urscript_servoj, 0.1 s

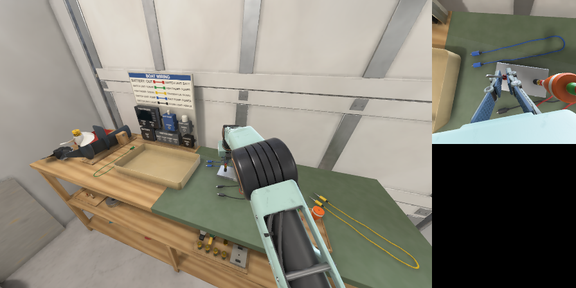R joints -58 49 -20 66 17 41 -3, 551 534 93, 35 28 -89, 65 -76 1, 14. Torso joints 276. Camera -8 189 615, 68 51 -53, 60 -80 0
servoj([-1.0089, 0.8467, -0.3497, 1.1569, 0.2951, 0.7199, -0.0529])
rq_move(229)
set_torso([0.276])

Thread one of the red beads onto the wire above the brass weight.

servoj([-1.0041, 0.8455, -0.3437, 1.1578, 0.2957, 0.7189, -0.0641])
rq_move(209)
